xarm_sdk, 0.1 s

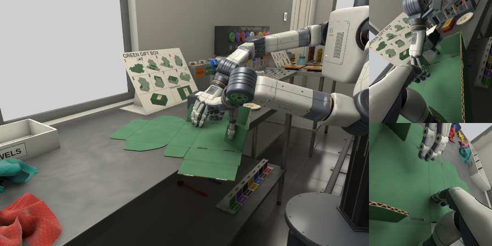R 628 142 14, 13 -6 -99, 58 81 3, 96, tips 15 -13 122, 21 106 124, 4 106 125, -13 106 122, -28 101 104. L 578 319 55, 7 -23 -97, -28 93 -25, 96, tips 14 12 123, 21 -105 124, 4 -107 125, -12 -107 122, -28 -105 102. Base. Camera 637 1125 348, 8 -94 -33, -100 -8 -2
right.set_servo_cartesian([628.3, 141.9, 14.3, 178.4, 8.2, 144.0])
right.set_gripper_position(850)
right.move_thumb(14.7, -13.4, 122.3)
right.move_index(21.3, 105.8, 124.2)
right.move_middle(4.0, 106.1, 125.3)
right.move_ring(-12.8, 106.4, 121.9)
right.move_little(-27.6, 101.1, 104.0)
left.set_servo_cartesian([578.1, 318.8, 55.3, -165.8, 0.3, -163.3])
left.set_gripper_position(850)
left.move_thumb(14.5, 11.6, 122.7)
left.move_index(21.1, -105.4, 123.9)
left.move_middle(3.7, -106.6, 125.3)
left.move_ring(-12.5, -106.9, 121.6)
left.move_little(-28.0, -104.7, 102.0)
base.move(0.0, 0.0, 0.0)

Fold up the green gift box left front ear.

right.set_servo_cartesian([627.9, 141.0, 3.8, 179.1, 7.9, 144.1])
right.move_thumb(17.7, -9.4, 124.4)
right.move_index(21.4, 105.4, 123.8)
right.move_middle(5.5, 107.7, 125.1)
right.move_ring(-12.9, 106.6, 121.9)
right.move_little(-28.0, 104.0, 102.3)
left.set_servo_cartesian([557.4, 296.0, 47.2, -165.9, -0.2, -168.8])
left.move_thumb(15.5, 8.6, 122.7)
left.move_index(21.7, -105.8, 123.9)
left.move_middle(4.6, -106.0, 125.1)
left.move_ring(-12.4, -106.5, 121.5)
left.move_little(-28.3, -104.3, 102.8)
